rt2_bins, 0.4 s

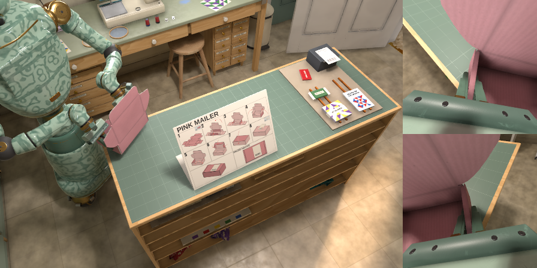R 541 -52 71, 66 6 -75, 9 -100 0, 9. L 523 158 71, 66 5 -75, 8 -100 0, 9. Base. Camera 1336 -464 1220, -35 47 -81, 84 54 -4

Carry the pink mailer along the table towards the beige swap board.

0 128 128 127 128 128 128 255 128 128 128 128 128 128 255 130 163 108
